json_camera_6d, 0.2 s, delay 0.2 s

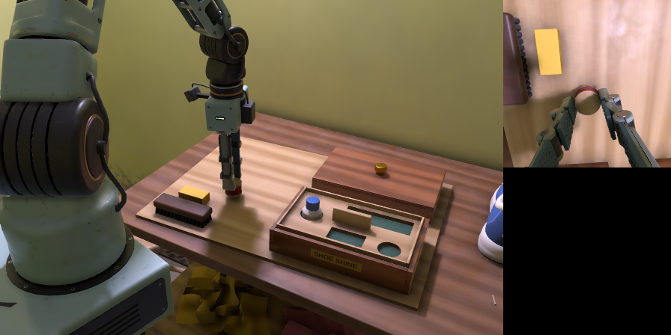R -41 15 1021, 3 85 52, 25 -51 82, 34. Base. Camera 592, 0 -86 -50
{"arm": {"position": [-0.041, 0.015, 1.021], "rotation": [-0.969, -0.104, 0.226, 0.246, -0.511, 0.823], "gripper": 0.034}, "base": [0.000, 0.000, 0.000]}

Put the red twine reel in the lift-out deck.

{"arm": {"position": [0.006, -0.006, 0.963], "rotation": [-0.966, -0.105, 0.235, 0.255, -0.503, 0.826], "gripper": 0.001}, "base": [0.000, 0.000, 0.000]}
